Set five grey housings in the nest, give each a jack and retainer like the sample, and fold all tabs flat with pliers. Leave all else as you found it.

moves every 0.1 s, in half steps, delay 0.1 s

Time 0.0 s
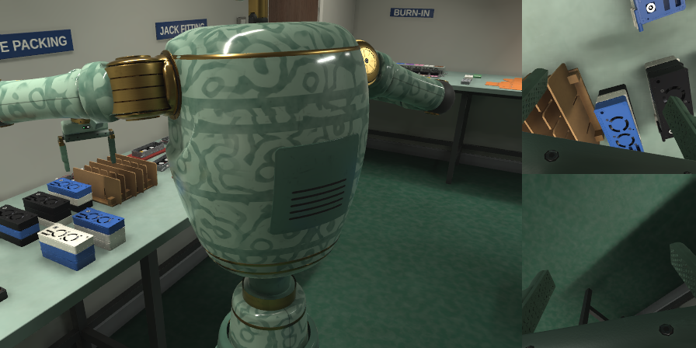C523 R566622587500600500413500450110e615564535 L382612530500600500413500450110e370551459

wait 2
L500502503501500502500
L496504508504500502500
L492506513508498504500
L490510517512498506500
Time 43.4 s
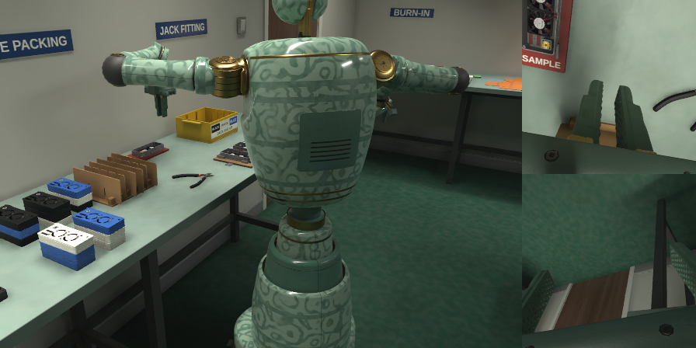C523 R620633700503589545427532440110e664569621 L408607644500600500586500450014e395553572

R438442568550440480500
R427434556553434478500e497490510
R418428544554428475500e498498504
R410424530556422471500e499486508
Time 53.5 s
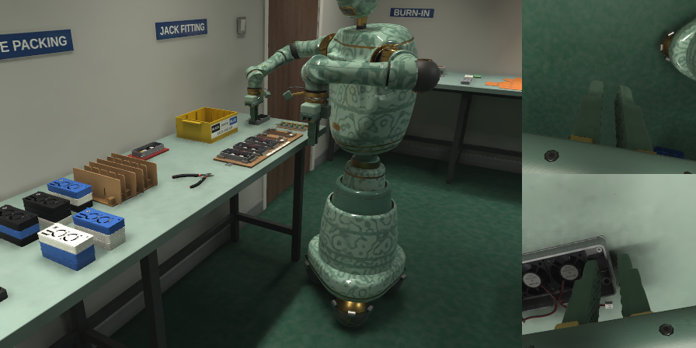C523 R492649773500600501452501412017e543567816 L539607565500600500548500587014e611553553

hold
hold
R503498500498500501482
hold
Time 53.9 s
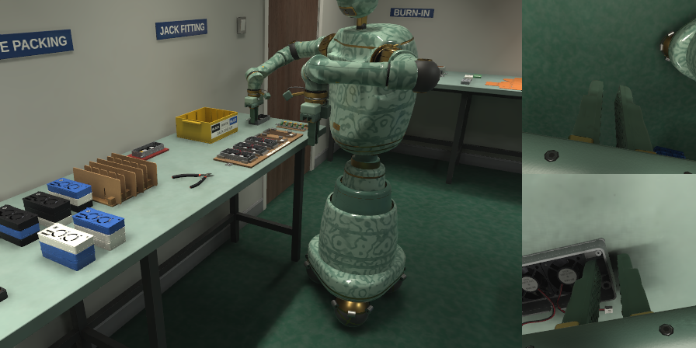C523 R492650773500600501452501412017e543568816 L539607565500600500548500587014e611553553

hold
hold
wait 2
R500490500
R500480500
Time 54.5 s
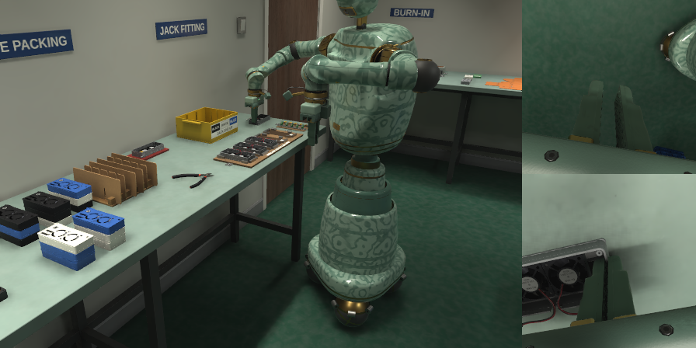C523 R492650773500600500452500412001e544567816 L539607565500600500548500587014e611553553

R502470496500504500500
R506462491502510499500
R509460478502526499500
R514464465500542500500
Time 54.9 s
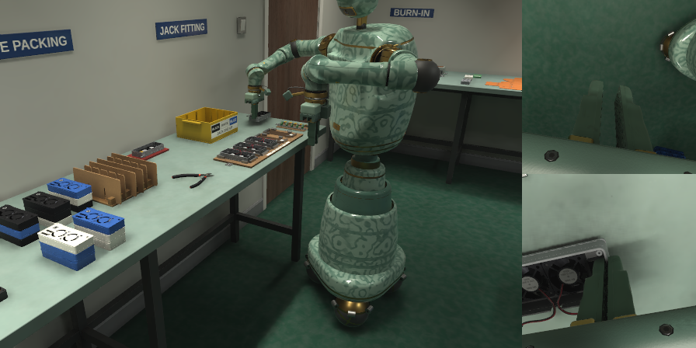C523 R492644771500600500449500414001e544565817 L539607565500600500548500587014e611553553

R519472456499554498500
R521476452499558498500
R522480449500562500500
R519486449500562500500
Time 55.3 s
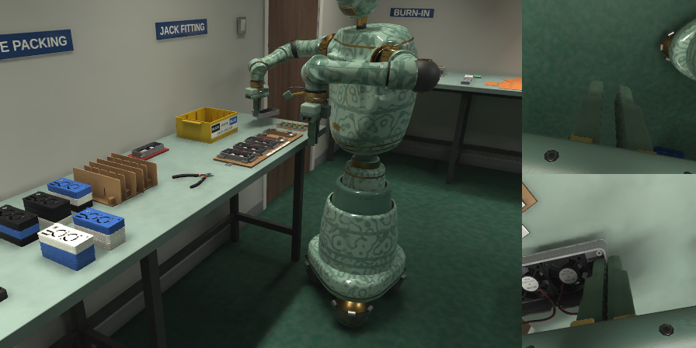C523 R495638764500600500425500434001e543566816 L539607565500600500548500587014e611553553

R519488449500562500500
R522488449500560500500
R522488449500560500500
R522490449497562500500
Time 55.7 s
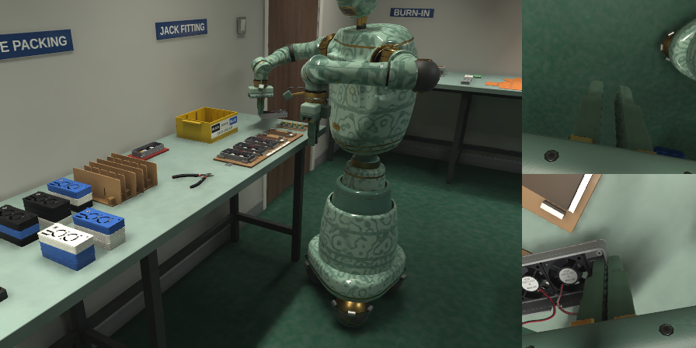C523 R500634751500600501402500480001e538570812 L539607565500600500548500587014e610553553

R522492449497562500500
R520494450500562500500
R518500454500556500500
R516504461500548500500
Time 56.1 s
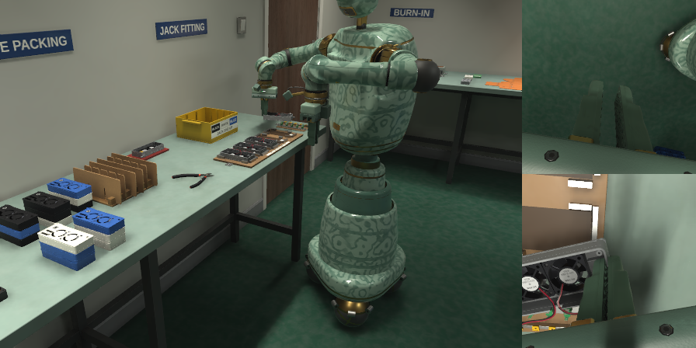C523 R504633740500600500403500526001e533576807 L539607565500600500548500587014e610553553

R513508473499532498500
R506510485499516498500
R504506495500506500500
R502502499500502500500
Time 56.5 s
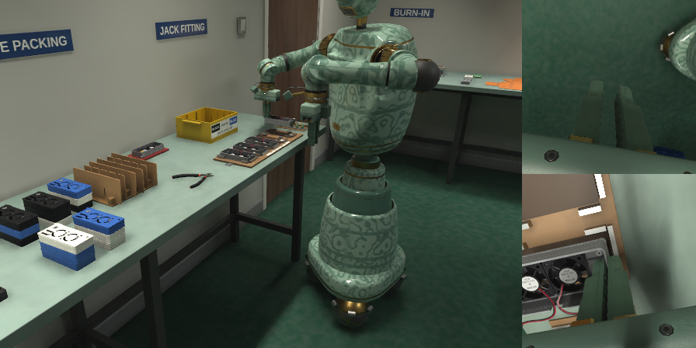C523 R507634734500600500413500550001e530581803 L539607565500600500548500587014e610553553

hold
hold
hold
R502504503
R504514505
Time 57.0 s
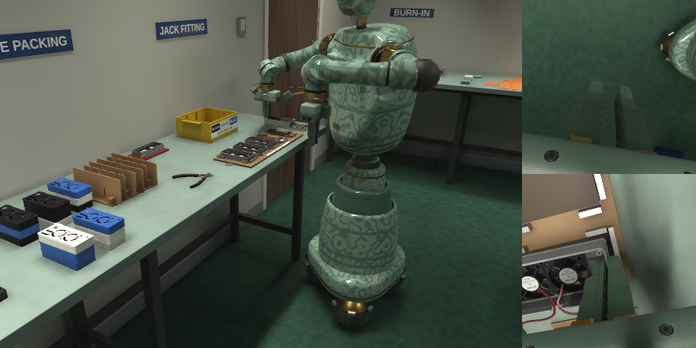C523 R507635734500600500414500551001e529581803 L539607565500600500548500587014e611553553

R505526506502498499500
R507534510
R506536508500498500500
R503532508500498500500
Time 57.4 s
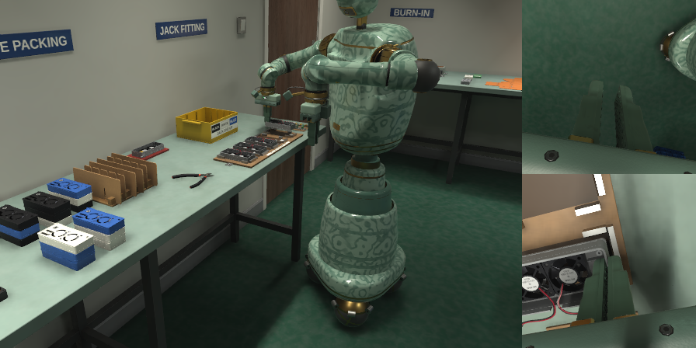C523 R508640735501600501413500550001e531583803 L539607565500600500548500587014e611553553

R501524504
R501518502
R503512500
R502508499
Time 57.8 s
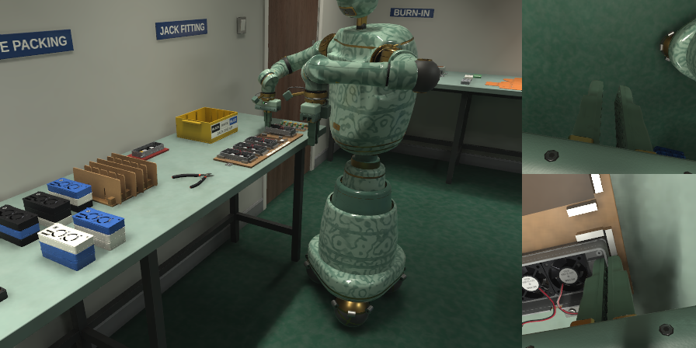C523 R508646736501600501413500549001e532584804 L539607565500600500548500587014e611553553

R500504500
hold
hold
hold
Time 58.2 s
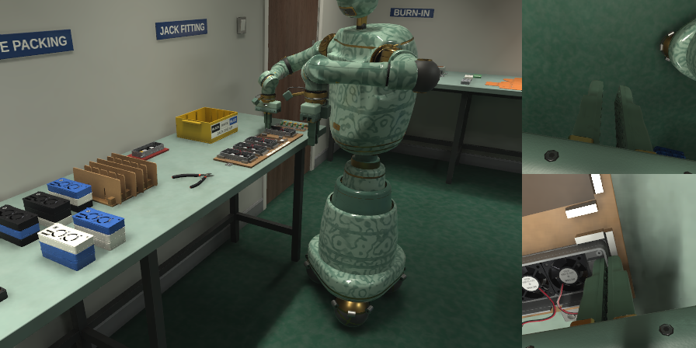C523 R508647736501600501413500549001e533585803 L539607565500600500548500587014e611553553

hold
R500498500500500500512
hold
hold
hold
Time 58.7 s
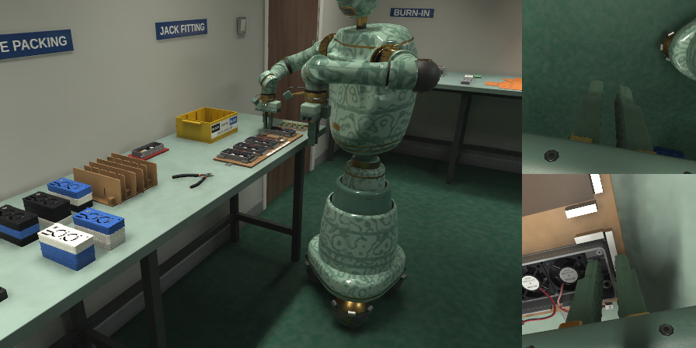C523 R508647736501600501413500549013e532585803 L539607565500600500548500587014e611553553

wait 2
R501490502
R501480502
R493466508
R483456518500498500507
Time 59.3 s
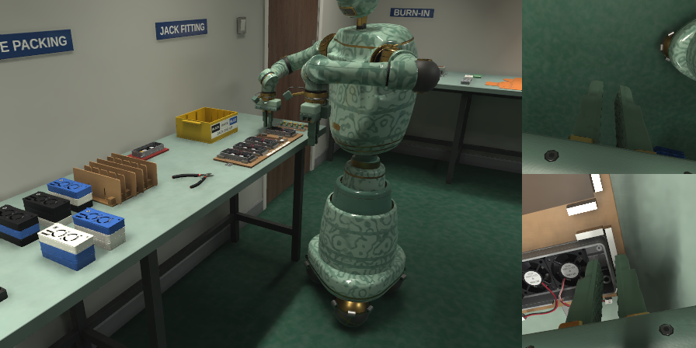C523 R508645736501600501413500549013e532584804 L539607565500600500548500587014e611553553

R460456540500496500500
R438462561500494500506
R424470576500494500500
R416478582500494500507
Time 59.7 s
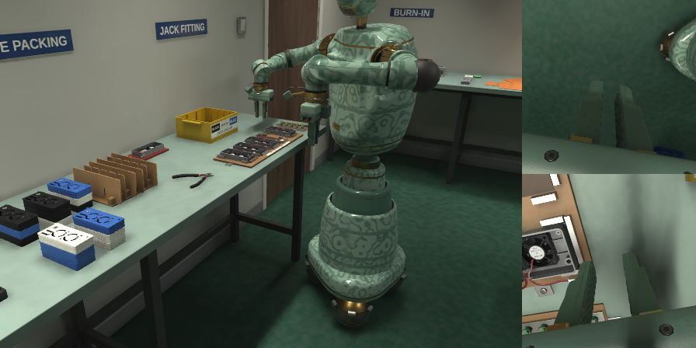C523 R498636746501600501411500546027e534577808 L539607565500600500548500587014e611553553

R413484584500494500500
R412486586500494503507
R412488586500492503500
R414492586501492502506
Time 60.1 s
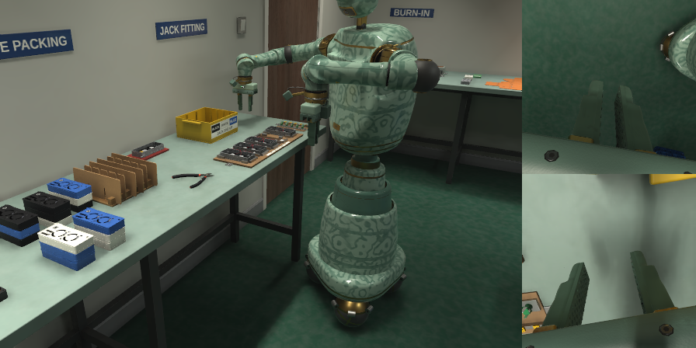C523 R479632765501600500409501542041e535572810 L539607565500600500548500587014e611553553

R415498583501494502500
R417504579501494502503
R436508562501494502500
R458508541
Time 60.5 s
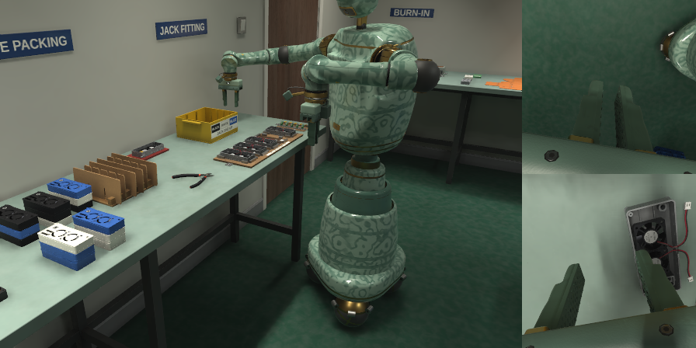C523 R461632782501600499407501537050e530572806 L539607565500600500548500587014e611553553

R480504520
hold
hold
hold
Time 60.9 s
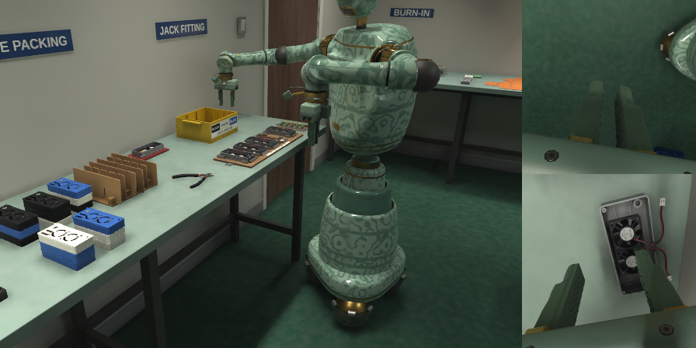C523 R457633786501600500407501536050e527573804 L539607565500600500548500587014e611553553

R502512506500498500491
R504528512500498500473
R508546517
R510556520500500500495
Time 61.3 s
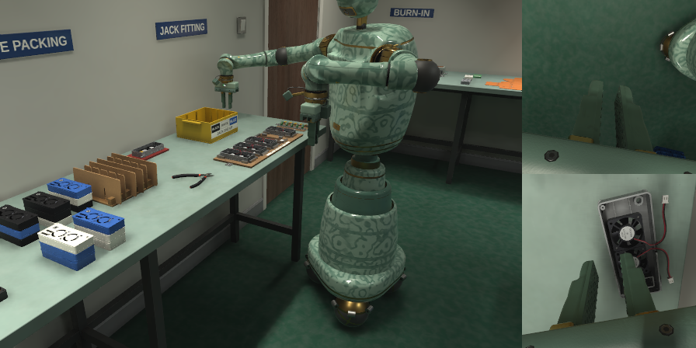C523 R458637788501600500406501535023e528574804 L539607565500600500548500587014e611553553

R508554517
R503544510
R502530503
R501518502
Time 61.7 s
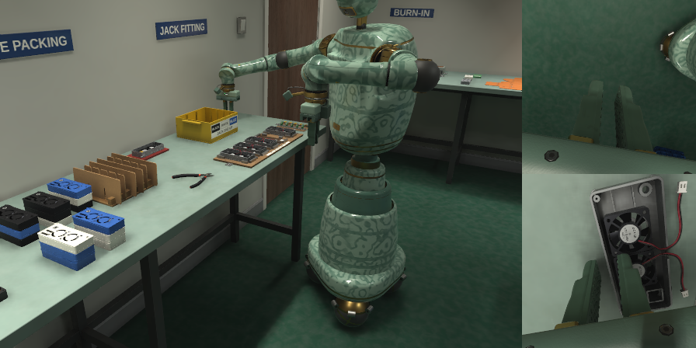C523 R459648791501600500406501535018e529578803 L539607565500600500548500587014e611553553

hold
hold
R500498500501500502482
hold
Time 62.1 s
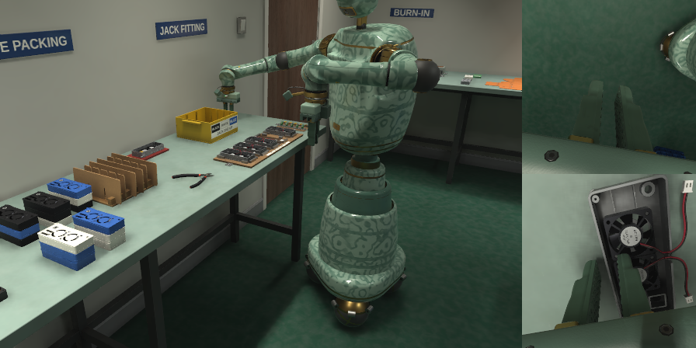C523 R459650791501600500406501535018e529579803 L539607565500600500548500587014e611553553

hold
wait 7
R502490499
R502478499
R505462496500502500500
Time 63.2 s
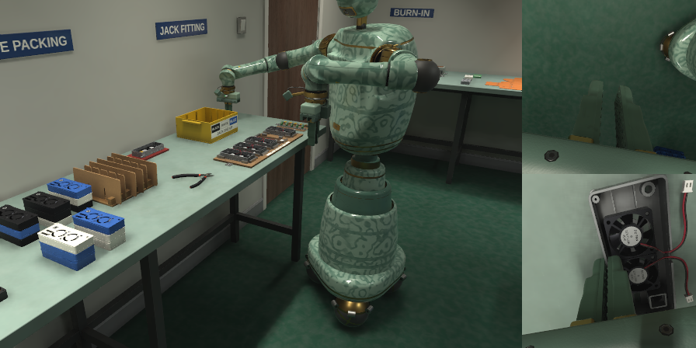C523 R459649791500600500406500535001e529578803 L539607565500600500548500587014e611553553

R509446488500506500500
R515428474500516500500
R525418459499524498500
R534414445499532498500
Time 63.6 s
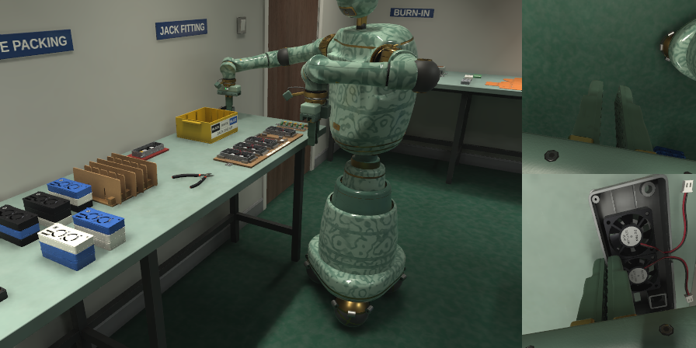C523 R461638788500600501409500541001e531574806 L539607565500600500548500587014e610553553

R540422436499536498500
R546444424500542500500
R552470412499550498500
R556488404499556498500
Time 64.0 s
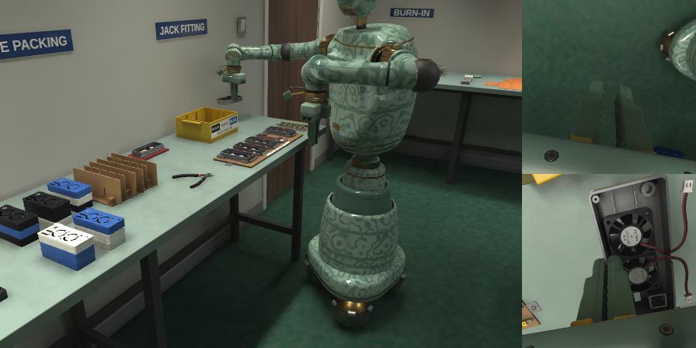C523 R469622774500600501423499563001e533569809 L539607565500600500548500587014e610553553

R558498400499558498500
R560500396497558500500
R561500395497558500500
R560500396499558498500
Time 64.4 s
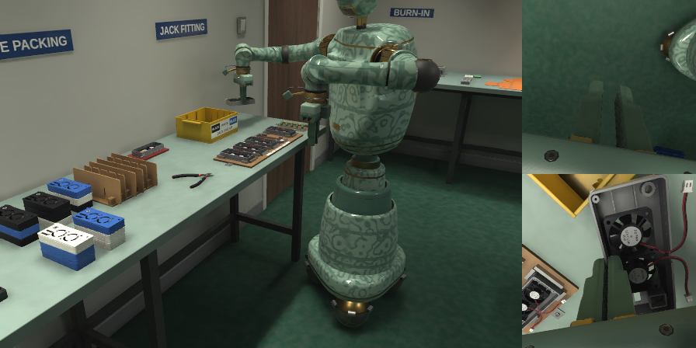C523 R480621753500600500456500590001e530572806 L539607565500600500548500587014e610553553

R560502396499558498500
R558508400499558498500e461524447
R556514401499556498500e458512444
R555528402500554500500e458512439
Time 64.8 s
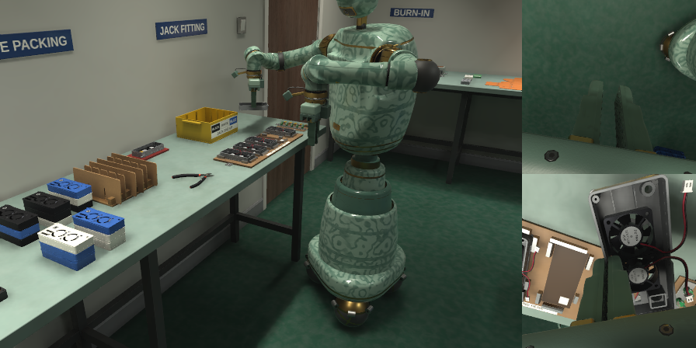C523 R493622731500600500498500600001e522579796 L539607565500600500548500587014e610553553

R554542408500552500500e464522435
R548548414499550498500e470524435
R541544427497544500500e477518442
R529536451498530501500e486512461
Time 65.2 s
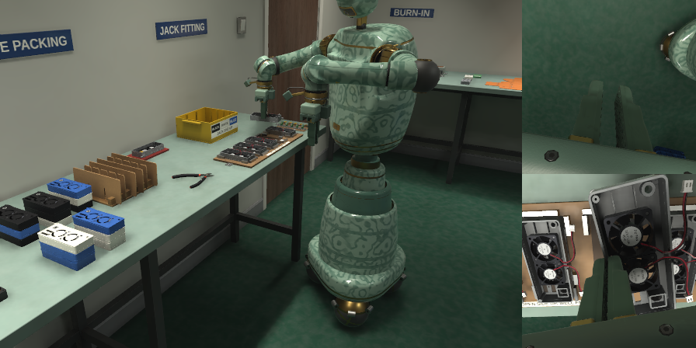C523 R504630711500600500536499593001e514583782 L539607565500600500548500587014e610553553

R517524475500514500500e495508479
R506512491499506498500e500504493
hold
R501500502
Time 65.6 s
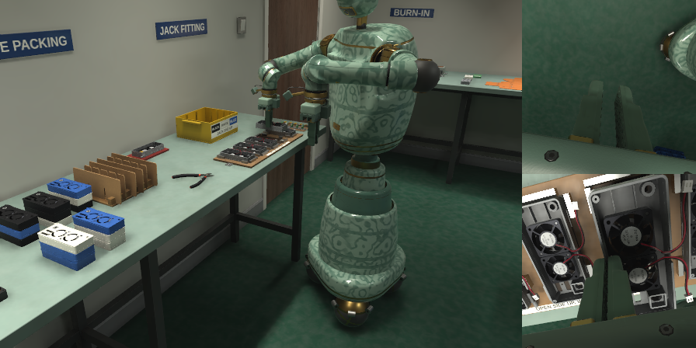C523 R508635703500600500549500587001e512585776 L539607565500600500548500587014e611553553

hold
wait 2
R500506500
R500514500e497498500
R500526500e497498500
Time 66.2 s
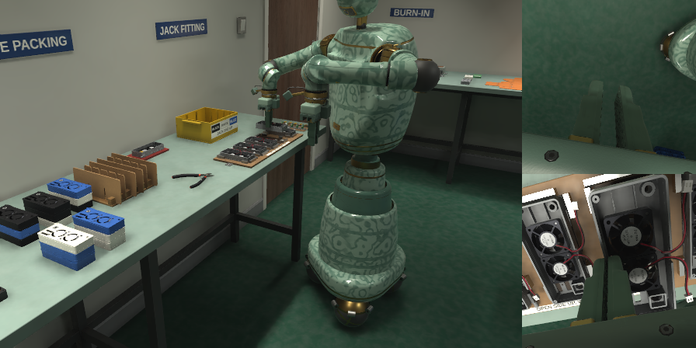C523 R508636703500600500549500587001e512585776 L539607565500600500548500587014e611553553

R498534501502498499500
R500534500
R500530500
R500524500
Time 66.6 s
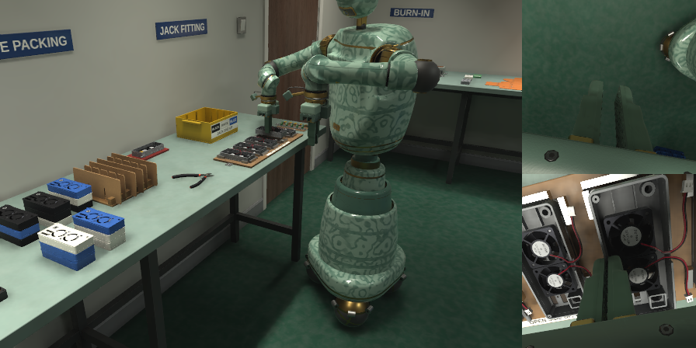C523 R508643703501600501549499587001e512586776 L539607565500600500548500587014e611553553

R500518500
R501512502
R500508500
hold
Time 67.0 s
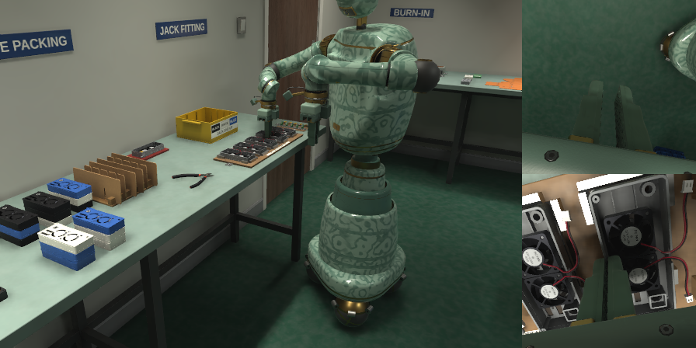C523 R508647703501600501549499587001e513589775 L539607565500600500548500588014e611553553

hold
R500500500500500500511
hold
hold
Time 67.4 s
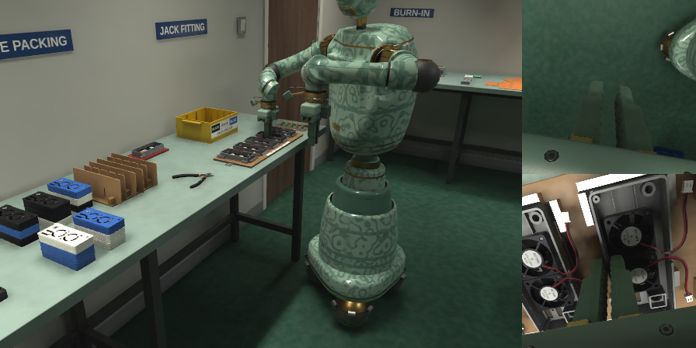C523 R508648703501600501549499587013e513589775 L539607565500600500548500587014e611553553

R503498500
hold
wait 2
R500490500
R500478503
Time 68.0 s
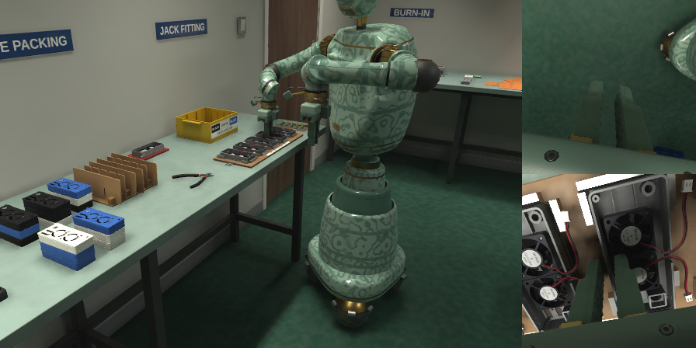C523 R508648703501600501549499587012e513589775 L539607565500600500548500587014e611553553

R498464507500494500500
R495456516500484500500
R485456536500466500500
R477462552500450500500
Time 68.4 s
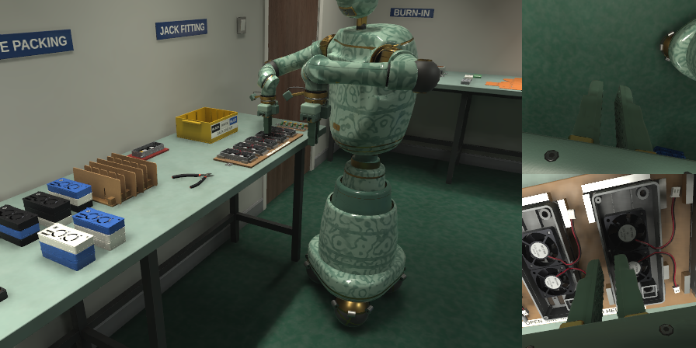C523 R507641705501600500544499590012e512585777 L539607565500600500548500587014e611553553

R472464563500440500500
R470468567500436500503
R468472568500434500500
R467476569500432500500
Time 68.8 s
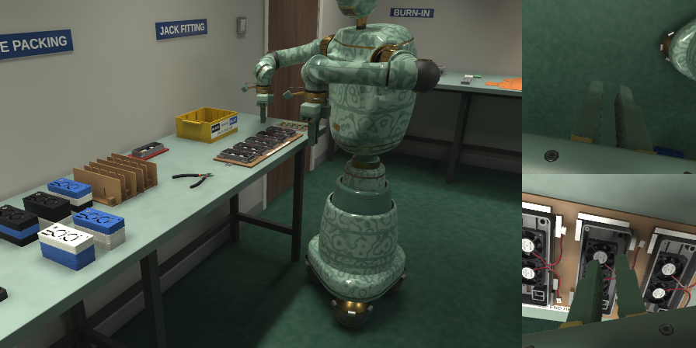C523 R502634716500600500510500600013e515575789 L539607565500600500548500587014e611553553

R468480568501434502500
R468482568501434502500
R467482567500434500500
R470482567502434499500
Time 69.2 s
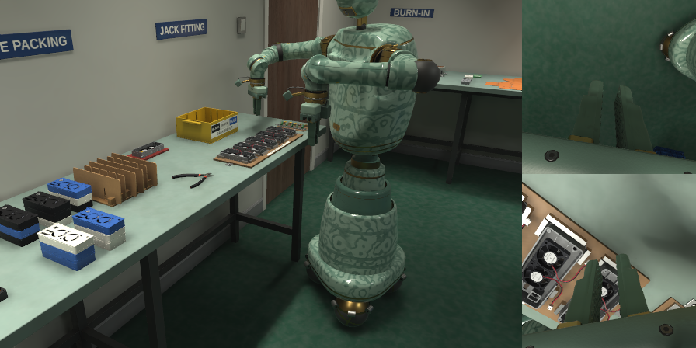C523 R494629733500600500455500589015e522567800 L539607565500600500548500587014e611553553

R468482568500432500500
R468482568500432500500
R470482567501434502500
R468484568501432502500
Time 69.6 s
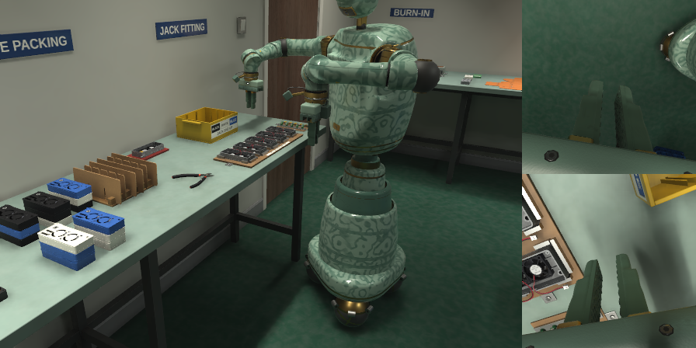C523 R487625747500600500418500557015e529562807 L539607565500600500548500587014e611553553

R468488568500434500500
R468492568500434500503
R467494567501434502500
R471498561501438502500
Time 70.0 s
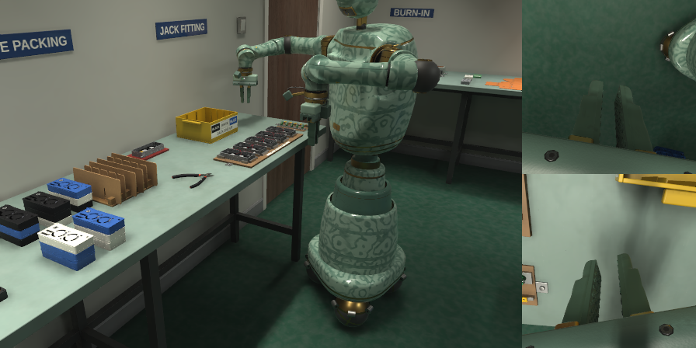C523 R480622762500600499401500511018e534560811 L539607565500600500548500587014e611553553

R479500548501452502500
R485500534503466500500
R492498516502482499500
R498498504500494500500
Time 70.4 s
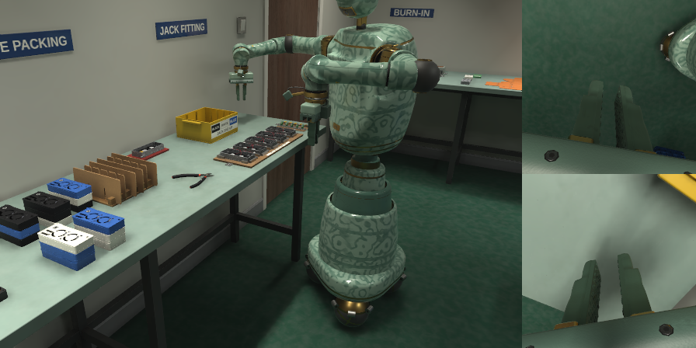C523 R475622773500600500403500474018e536559812 L539607565500600500548500587014e611553553

hold
hold
B501502498
R500500500 B502508491
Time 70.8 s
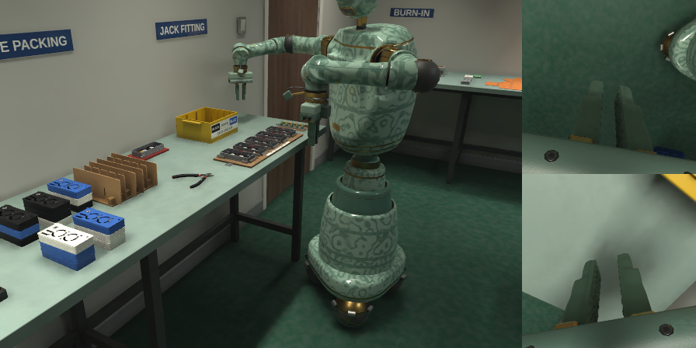C523 R475622774500600500404500471018e536559812 L539607565500600500548500587014e611553553

B505518480
B508528469
B512536460
B514543451
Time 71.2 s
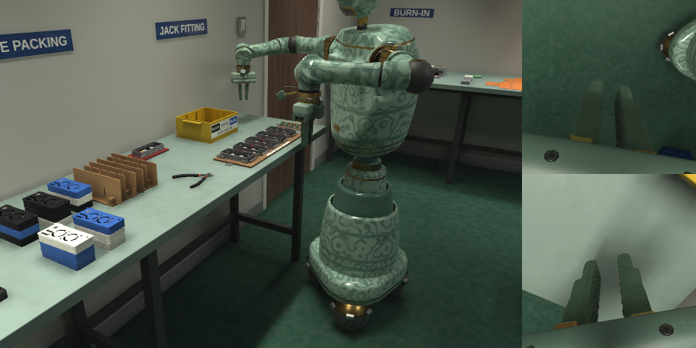C523 R480622774500600500403500477018e543559809 L532607562500600500553500585014e603553546

B517550443
B519555436
B521559432
B522563428
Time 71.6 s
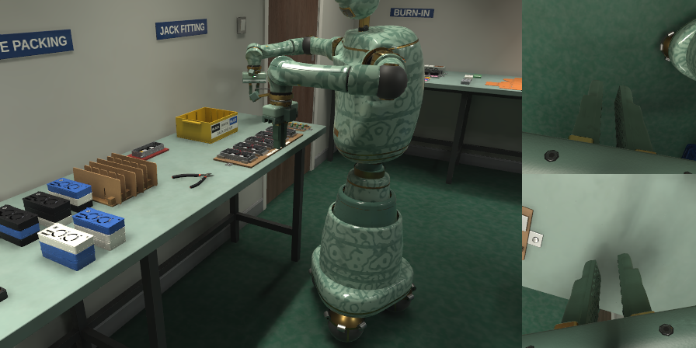C523 R493622773500600500400500493018e561559798 L510607556500600500566500575014e577553528

B523566425
B523565426
B523564427
B521562429
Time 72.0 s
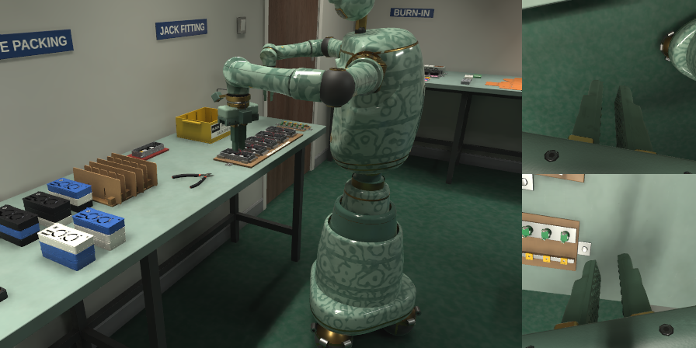C523 R511622768500600500401500515018e583559777 L479607553500600500581500558014e539553511

B520559432
B518553440
B516547447
B513540454
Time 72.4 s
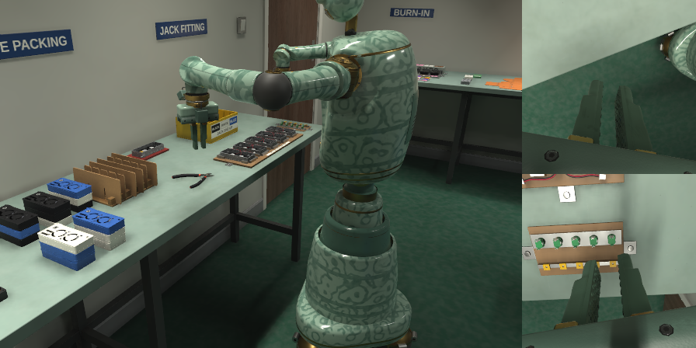C523 R526622761500600500406500535018e598559755 L451607556500600500591500541014e501553503

B510532463
B507524473
B504514484
B502506494
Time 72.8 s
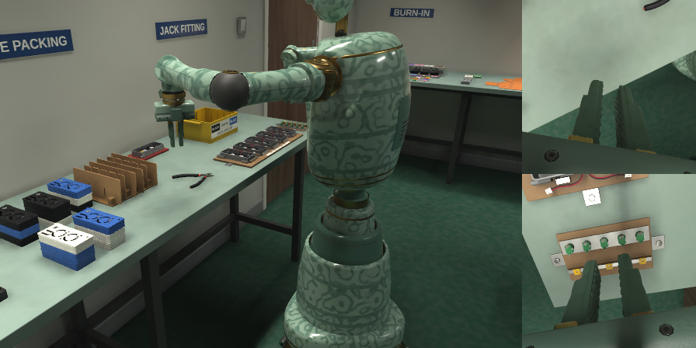C523 R533622755500600500411500546018e605559741 L436607560500600500595500530014e480553502

hold
hold
hold
hold
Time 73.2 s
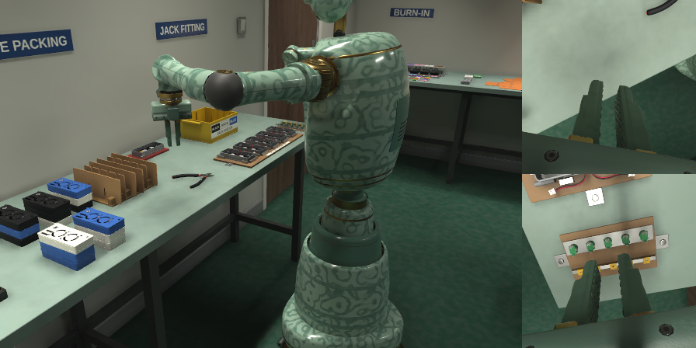C523 R534622755500600500411500546018e605559740 L434607561500600500596500529014e477553502

hold
R503502500
R516512498
R532526496500502500500
